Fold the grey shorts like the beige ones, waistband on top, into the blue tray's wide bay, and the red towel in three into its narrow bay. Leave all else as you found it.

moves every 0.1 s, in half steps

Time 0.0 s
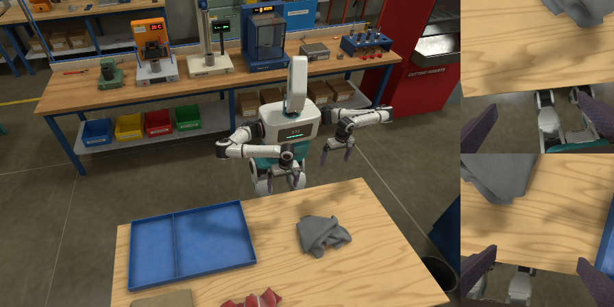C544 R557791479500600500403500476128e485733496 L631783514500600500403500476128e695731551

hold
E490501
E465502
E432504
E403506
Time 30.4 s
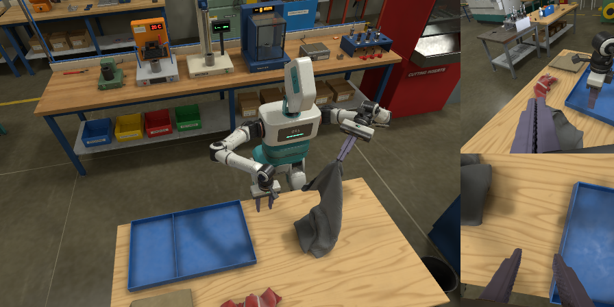C544 R531791448500600500403500475050e477739498 L608715456444546431422500563002e689731542

L491436496490500508500
L489436495490500508500
L489436495488500507500
L489438495488500507500
L491436496489500510500e485480501
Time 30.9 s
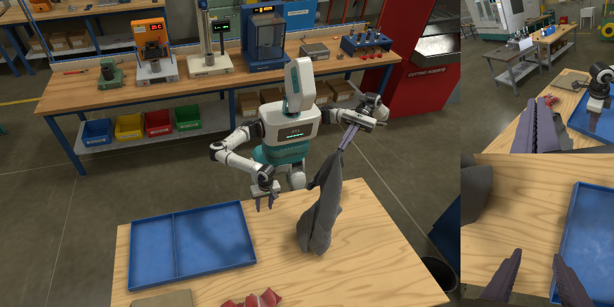C544 R531791448500600500403500475050e477739498 L605698455441536427422500563002e684726540

L491436496489500510500
L491436496490500508500
L489436495490500508500
L489436495489500510500
L489436495487500509500
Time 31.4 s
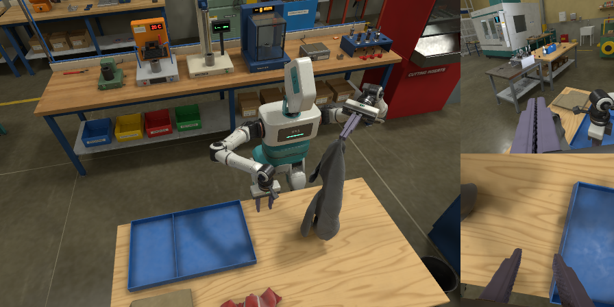C544 R531791448500600500403500475050e477740498 L602681453439525425423500563002e678720539

L491436496487500509500
L489438495490500508500
L491440496490498508500e479476503
L494462499
L498486501497500503500
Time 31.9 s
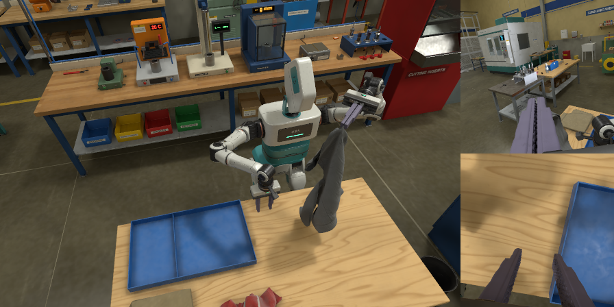C544 R531791448500600500403500475050e477739498 L599666452438515423422500563002e672715539

L500500498
hold
hold
hold
hold
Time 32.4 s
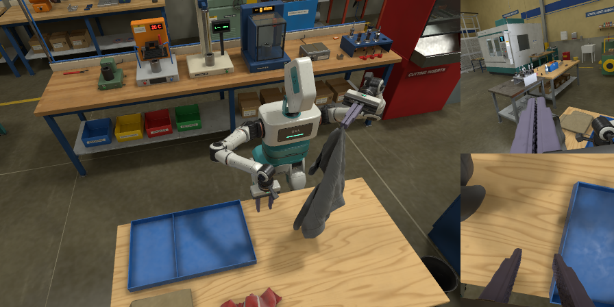C544 R531791448500600500403500475050e477740498 L599666452437514423422500563002e672715539

hold
hold
E500496
E500476
E500446
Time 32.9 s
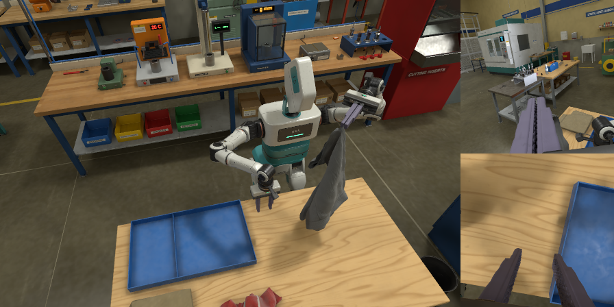C544 R531791448500600500403500475050e477740498 L599666452438514423422500563002e672715539

E500420
E500410
E500423
hold
hold
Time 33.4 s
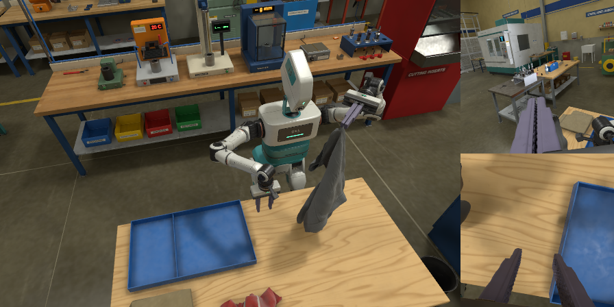C544 R531791448500600500403500475050e477740498 L599666452438514423422500563002e672715539

hold
hold
hold
hold
hold
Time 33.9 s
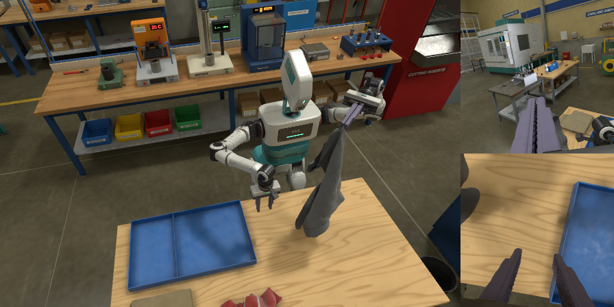C544 R531791448500600500403500475050e477740498 L599666452438514423422500563002e672715539

hold
hold
hold
hold
hold
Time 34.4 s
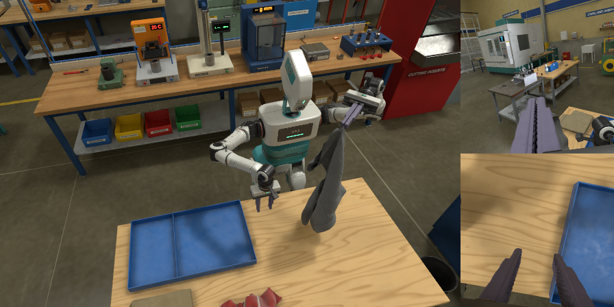C544 R531791448500600500403500475050e477740498 L599666452438514423422500563002e672715539

hold
hold
hold
hold
hold
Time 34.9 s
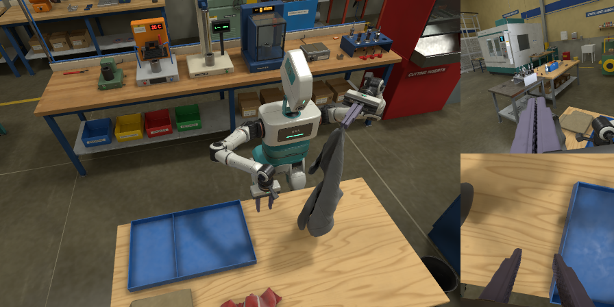C544 R531791448500600500403500475050e477740498 L599666452438514423422500563002e672715539

hold
hold
hold
hold
hold
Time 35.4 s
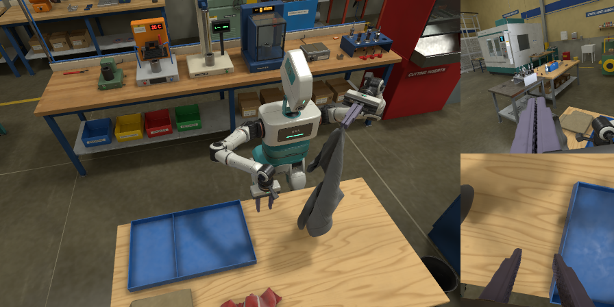C544 R531791448500600500403500475050e477740498 L599666452438514423422500563002e672715539

hold
hold
hold
hold
hold
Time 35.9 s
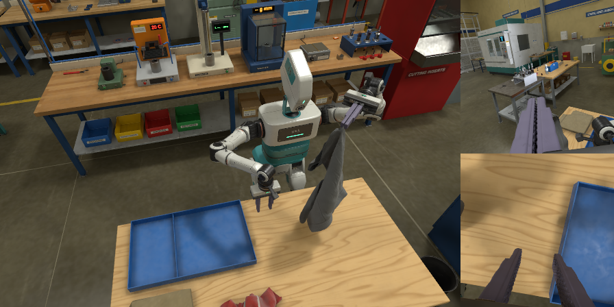C544 R531791448500600500403500475050e477740498 L599666452438514423422500563002e672715539

hold
hold
hold
hold
hold
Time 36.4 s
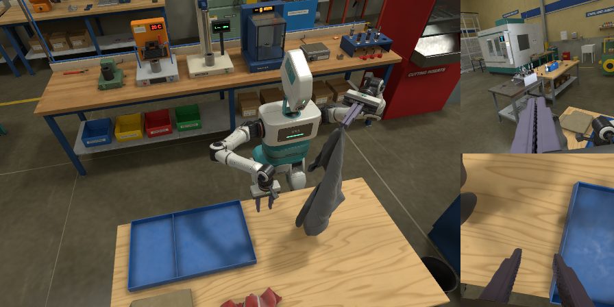C544 R531791448500600500403500475050e477740498 L599666452438514423422500563002e672715539

hold
hold
hold
hold
hold
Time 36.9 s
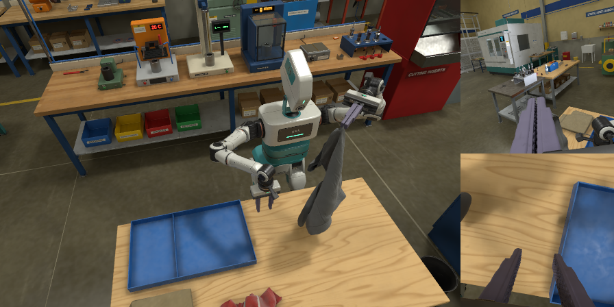C544 R531791448500600500403500475050e477740498 L599666452438514423422500563002e672715539

hold
hold
hold
hold
hold
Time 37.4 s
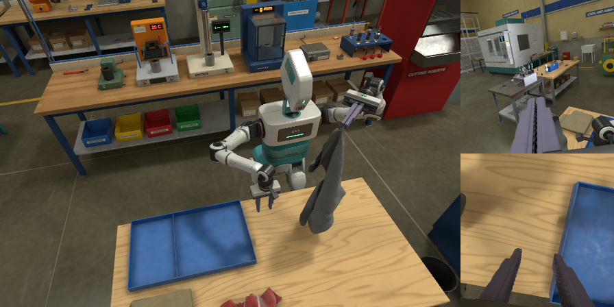C544 R531791448500600500403500475050e477740498 L599666452438514423422500563002e672715539

hold
hold
hold
hold
hold
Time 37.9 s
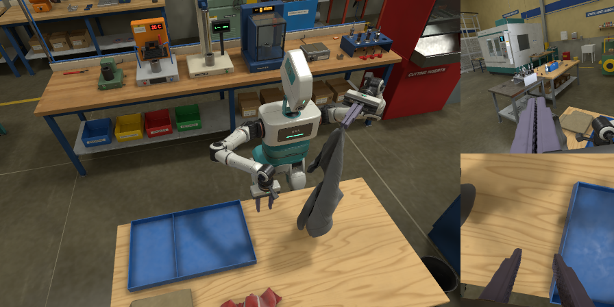C544 R531791448500600500403500475050e477740498 L599666452438514423422500563002e672715539

hold
hold
hold
hold
hold
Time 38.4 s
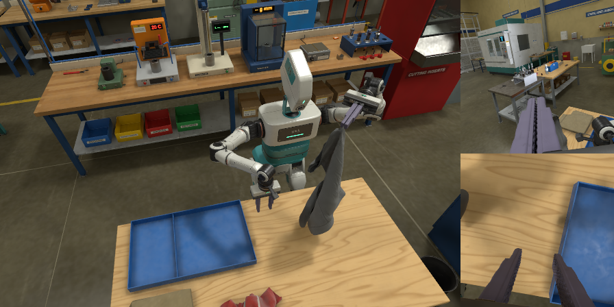C544 R531791448500600500403500475050e477740498 L599666452438514423422500563002e672715539

hold
hold
hold
hold
hold
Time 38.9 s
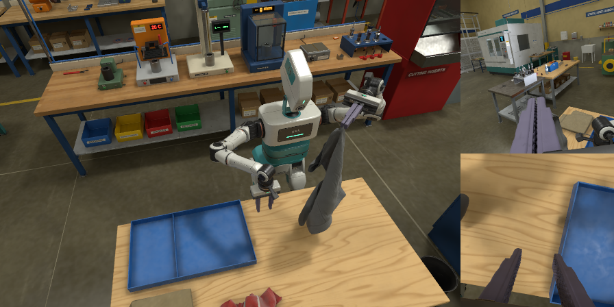C544 R531791448500600500403500475050e477740498 L599666452438514423422500563002e672715539

hold
hold
hold
hold
hold
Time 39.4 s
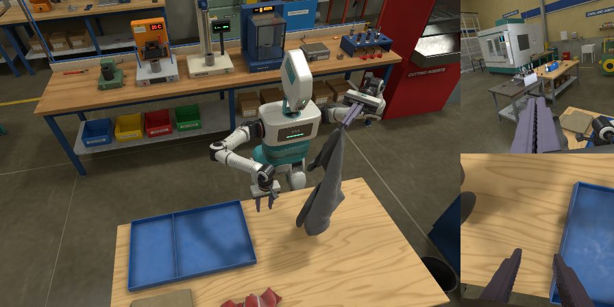C544 R531791448500600500403500475050e477740498 L599666452438514423422500563002e672715539

hold
hold
hold
hold
hold
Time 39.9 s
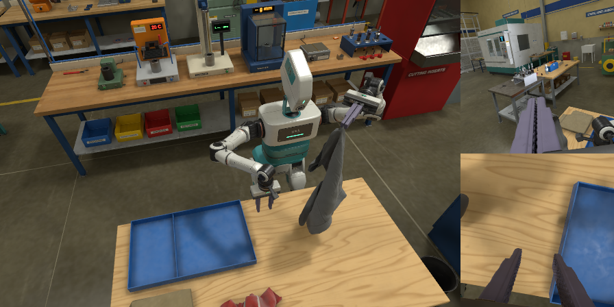C544 R531791448500600500403500475050e477740498 L599666452438514423422500563002e672715539

hold
hold
hold
hold
hold
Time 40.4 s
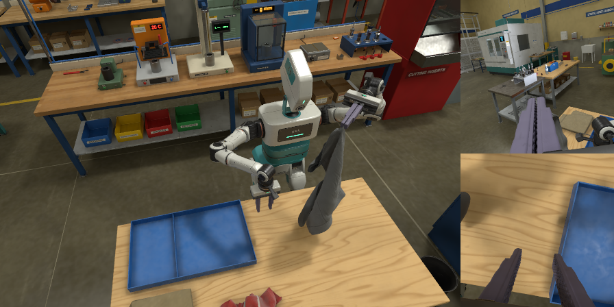C544 R531791448500600500403500475050e477740498 L599666452438514423422500563002e672715539

hold
hold
hold
hold
hold
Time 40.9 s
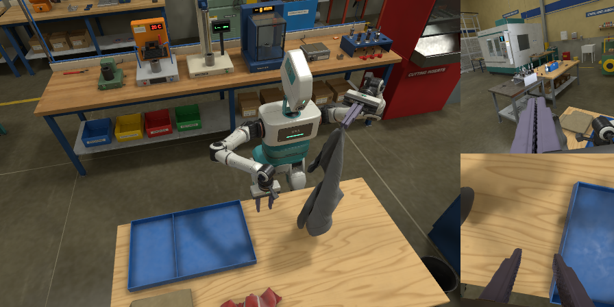C544 R531791448500600500403500475050e477740498 L599666452438514423422500563002e672715539

hold
hold
hold
hold
hold
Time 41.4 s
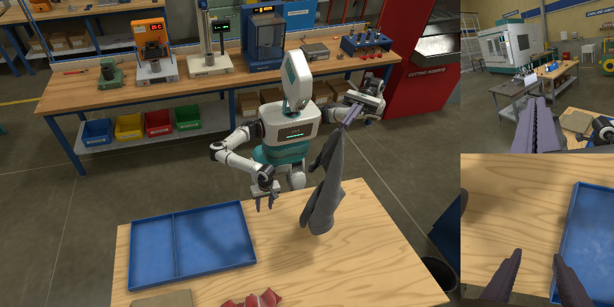C544 R531791448500600500403500475050e477740498 L599666452438514423422500563002e672715539

hold
hold
hold
hold
hold
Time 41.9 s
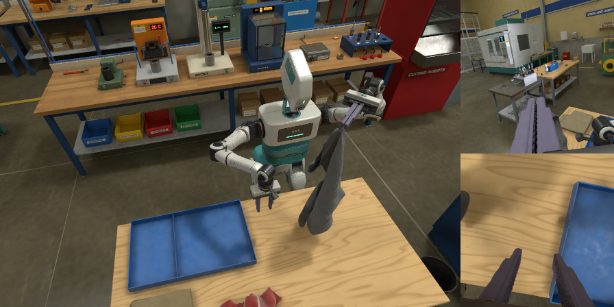C544 R531791448500600500403500475050e477740498 L599666452438514423422500563002e672715539

hold
hold
hold
hold
hold
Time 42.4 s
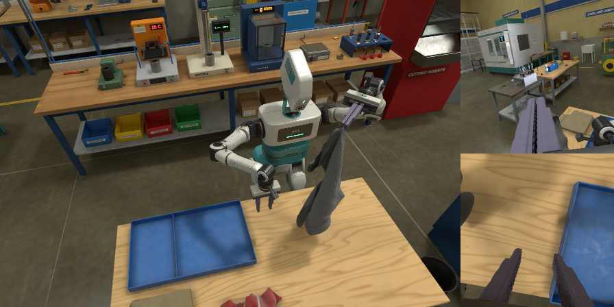C544 R531791448500600500403500475050e477740498 L599666452438514423422500563002e672715539

hold
hold
hold
hold
hold
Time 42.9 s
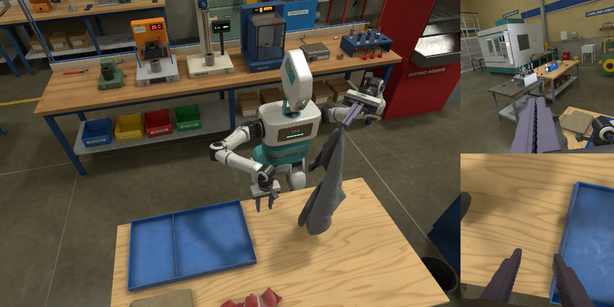C544 R531791448500600500403500475050e477740498 L599666452438514423422500563002e672715539

hold
hold
hold
hold
hold
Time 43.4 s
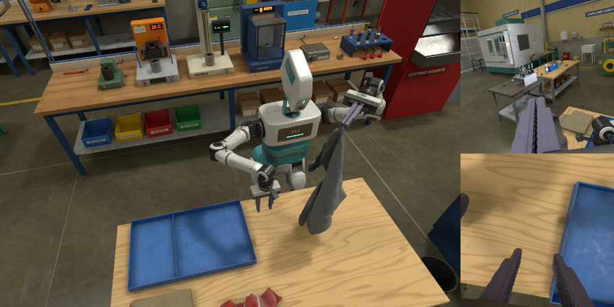C544 R531791448500600500403500475050e477740498 L599666452438514423422500563002e672715539

hold
hold
hold
hold
hold
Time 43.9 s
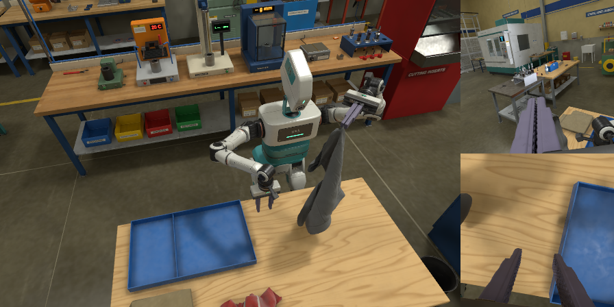C544 R531791448500600500403500475050e477740498 L599666452438514423422500563002e672715539

hold
hold
hold
hold
hold
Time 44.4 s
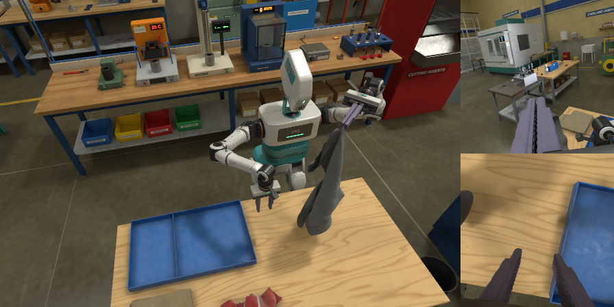C544 R531791448500600500403500475050e477740498 L599666452438514423422500563002e672715539

hold
hold
hold
hold
hold
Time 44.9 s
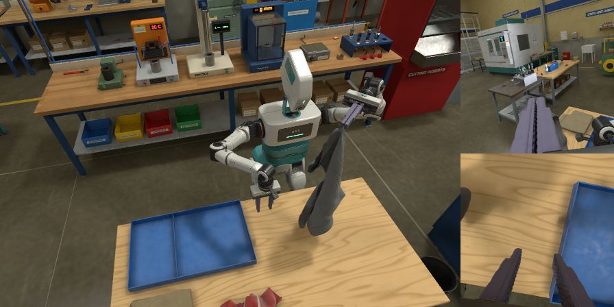C544 R531791448500600500403500475050e477740498 L599666452438514423422500563002e672715539

hold
hold
hold
hold
hold
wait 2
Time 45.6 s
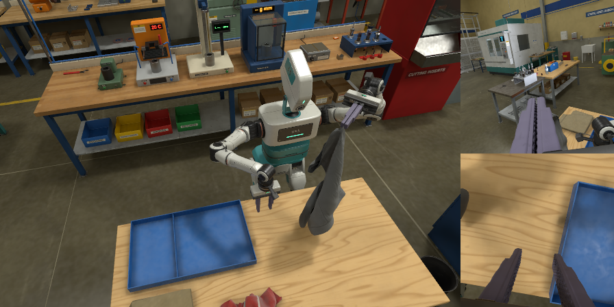C544 R531791448500600500403500475050e477740498 L599666452438514423422500563002e672715539

hold
hold
hold
hold
hold
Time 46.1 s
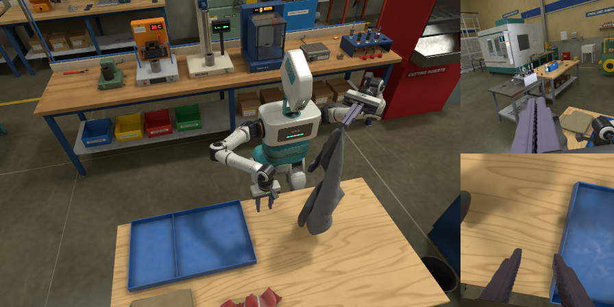C544 R531791448500600500403500475050e477740498 L599666452438514423422500563002e672715539

hold
hold
hold
hold
hold
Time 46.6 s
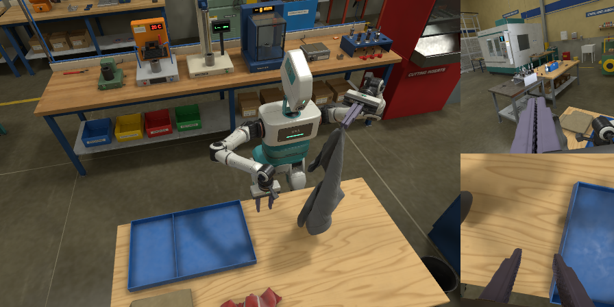C544 R531791448500600500403500475050e477740498 L599666452438514423422500563002e672715539

hold
hold
hold
hold
hold
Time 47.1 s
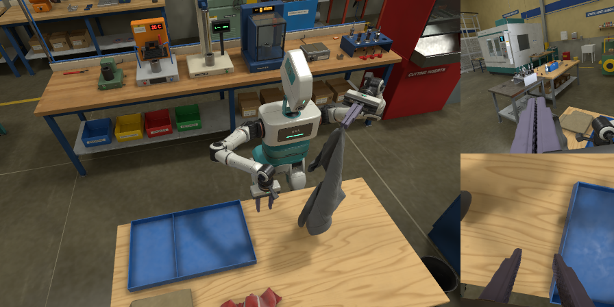C544 R531791448500600500403500475050e477740498 L599666452438514423422500563002e672715539

hold
hold
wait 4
B504500500
B516500500
B531500500
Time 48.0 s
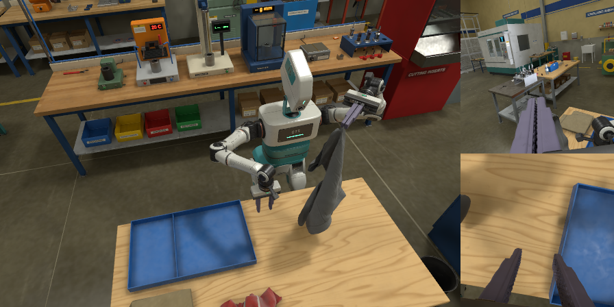C544 R531790446500600499403500475050e477740495 L600665451438514423422500563002e673715536

B541500500
B541500500
B532500500
B515500500
hold
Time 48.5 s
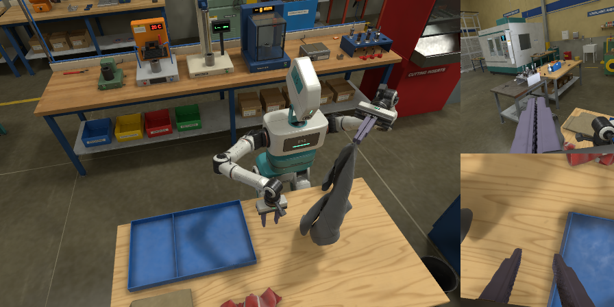C544 R536791428500600500403500475050e482740478 L605666431437514423422499563002e677716519

hold
hold
hold
hold
hold
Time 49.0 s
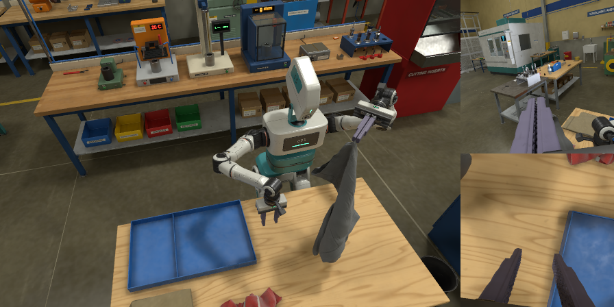C544 R536791429500600500403500475050e482740479 L604666433438514423422500563002e677716520

L500498502
hold
hold
hold
E500508
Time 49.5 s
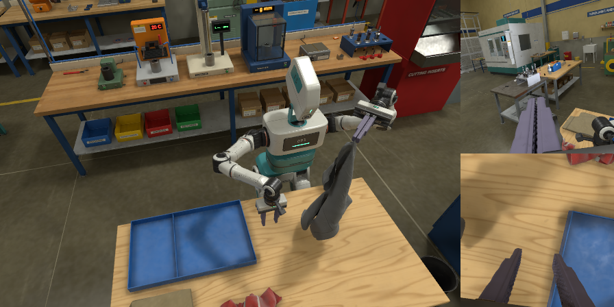C544 R536791429500600500403500475050e482740479 L604666433438514423422500563002e677716520

E500531
E500560
E500580
E500579
E500556
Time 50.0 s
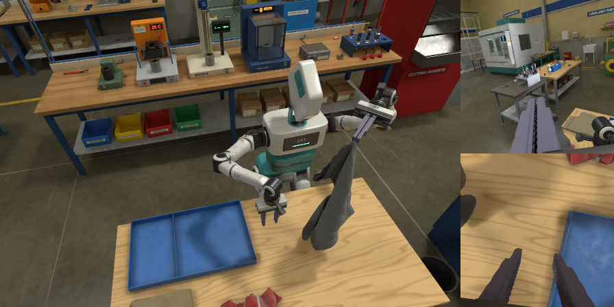C544 R536791429500600500403500475050e482740479 L604666433438514423422500563002e677716520

hold
hold
hold
hold
hold
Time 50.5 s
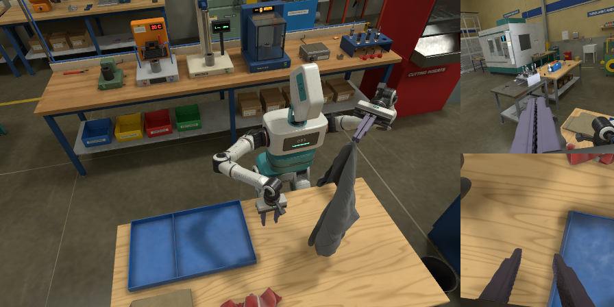C544 R536791429500600500403500475050e482740479 L604666433438514423422500563002e677716520

hold
hold
hold
hold
hold
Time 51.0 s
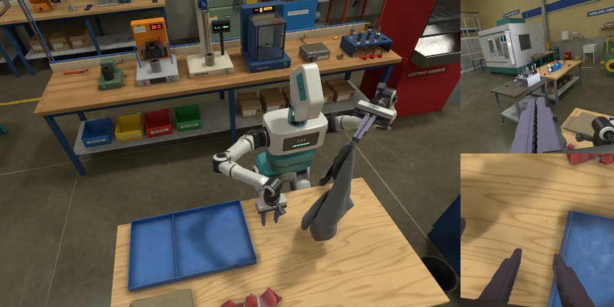C544 R536791429500600500403500475050e482740479 L604666433437514423422500563002e677716520

hold
hold
hold
hold
hold
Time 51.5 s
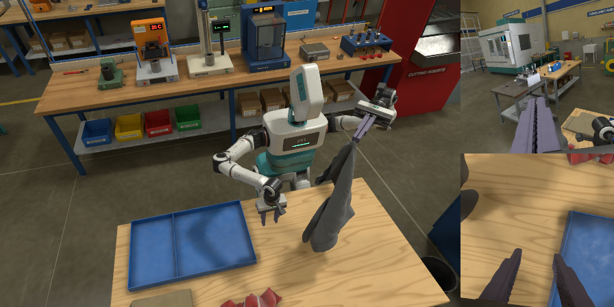C544 R536791429500600500403500475050e482740479 L604666433438514423422500563002e677716520

hold
hold
hold
hold
hold
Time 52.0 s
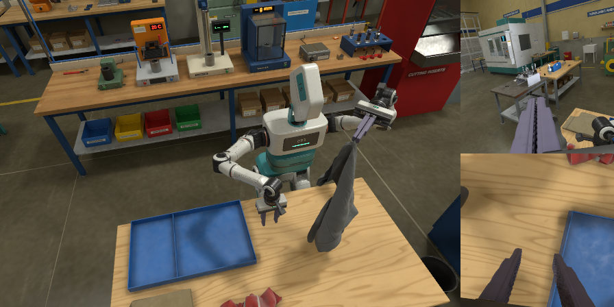C544 R536791429500600500403500475050e482740479 L604666433438514423422500563002e677716520

hold
hold
hold
hold
hold
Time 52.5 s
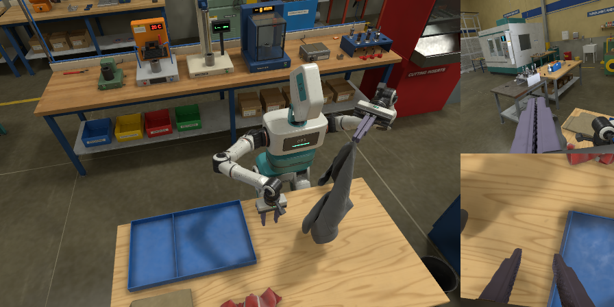C544 R536791429500600500403500475050e482740479 L604666433438514423422500563002e677716520

hold
hold
hold
hold
hold
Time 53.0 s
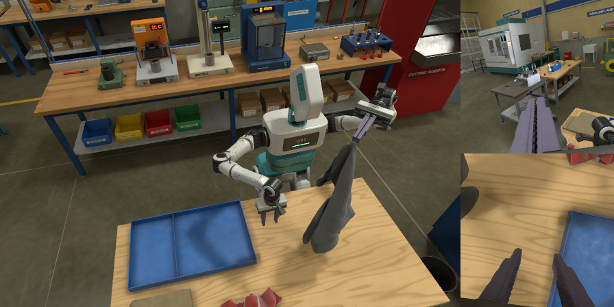C544 R536791429500600500403500475050e482740479 L604666433438514423422500563002e677716520

hold
hold
hold
hold
hold
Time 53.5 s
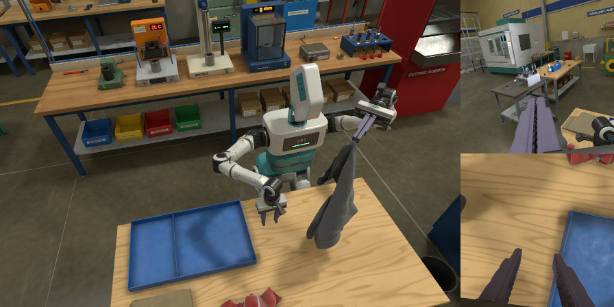C544 R536791429500600500403500475050e482740479 L604666433438514423422500563002e677716520

hold
hold
hold
hold
hold
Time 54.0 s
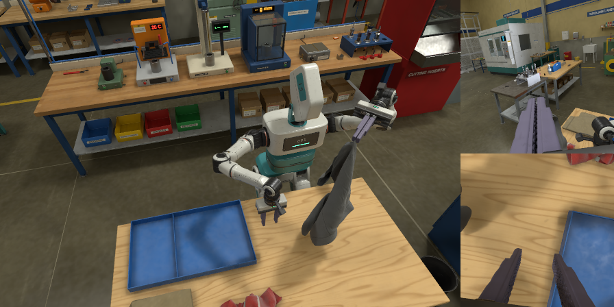C544 R536791429500600500403500475050e482740479 L604666433438514423422500563002e677716520

hold
hold
hold
hold
hold
